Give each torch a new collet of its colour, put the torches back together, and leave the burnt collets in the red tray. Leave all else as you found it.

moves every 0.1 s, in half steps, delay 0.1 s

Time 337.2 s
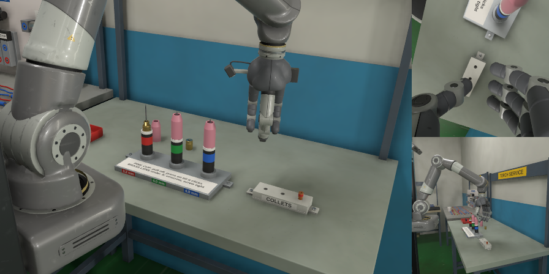C525 R545600476499600500518500598025t500475676i530523678m500523678r470523678e466486438

R588574453500540497500
R582574458500534497500
R569576465502526499500
R544574478502514499500
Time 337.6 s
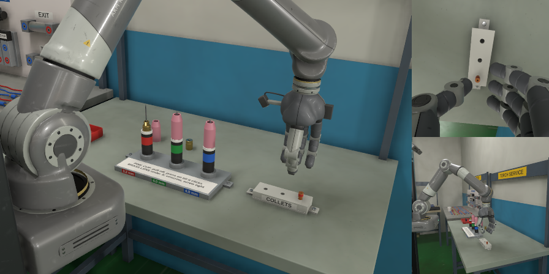C525 R563617466499600500543500590025t500475676i530523678m500523678r470523678e482496446

R517568492
R501554502e516524520
R497538502e508516517
R498522501e505508506
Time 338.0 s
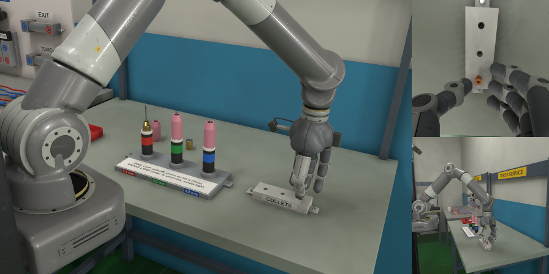C525 R565629465500600500545500589025t500475676i530523678m500523678r470523678e487502450

Re501502502
hold
hold
R497500500
